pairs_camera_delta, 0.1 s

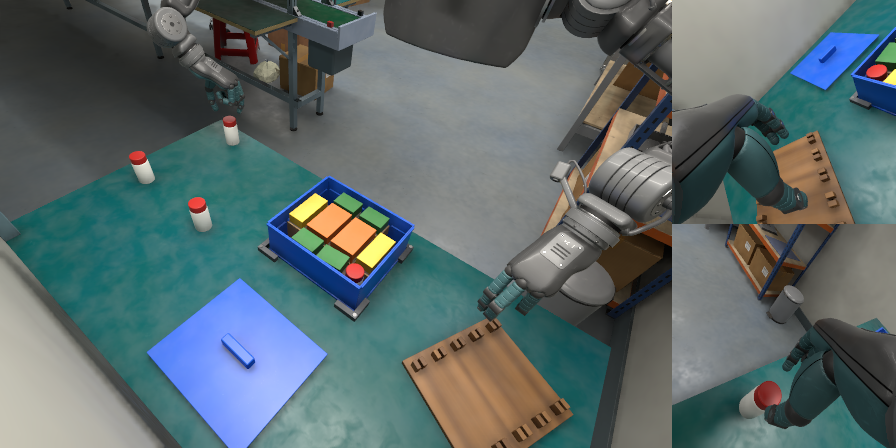R -298 -319 949, -8 66 74, 100 10 3, 32, tips 15 15 125, 15 79 126, 7 43 74, -10 40 66. L 263 111 537, -8 67 74, 82 -38 43, 70, tips 15 -4 124, 24 -89 126, 7 -89 126, -10 -40 66. Base. Camera 630, 8 -66 -74

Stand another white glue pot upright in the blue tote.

R: position x=+0 y=+3 z=+3 grip=-1 thumb thumb_x=+0 thumb_y=+0 thumb_z=-1 index index_x=+0 index_y=+0 index_z=+0 middle middle_x=+0 middle_y=+0 middle_z=-1 ring ring_x=+0 ring_y=+0 ring_z=+0 | L: position x=+0 y=+0 z=+0 thumb thumb_x=+0 thumb_y=+0 thumb_z=+0 index index_x=+0 index_y=+0 index_z=+0 middle middle_x=+0 middle_y=+0 middle_z=+0 ring ring_x=+0 ring_y=+0 ring_z=+0
